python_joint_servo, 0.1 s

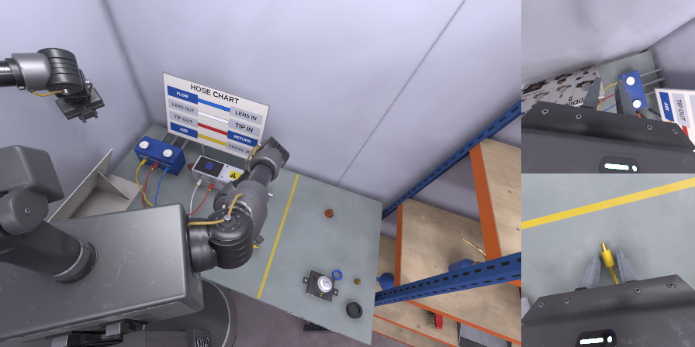R joints 70 32 -140 130 -71 -37 133, 184 -366 20, -20 -32 -93, -86 51 1, 30. L joints 125 5 -121 91 -72 11 18, 615 138 399, 36 22 -91, 48 -88 -2, 27. Torso joints 888. Base. Camera -106 -240 1063, 51 -19 -84, -22 -97 9
right.servo_j([1.214, 0.564, -2.442, 2.276, -1.236, -0.646, 2.329])
right.gripper.move(0.030)
left.servo_j([2.174, 0.093, -2.120, 1.580, -1.265, 0.196, 0.322])
left.gripper.move(0.027)
torso.move(0.888)
base.move(0.000, 0.000, 0.000)

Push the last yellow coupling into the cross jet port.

right.servo_j([1.203, 0.568, -2.436, 2.263, -1.233, -0.653, 2.316])
left.servo_j([2.173, 0.093, -2.121, 1.581, -1.265, 0.195, 0.323])
base.move(0.000, 0.000, -0.001)
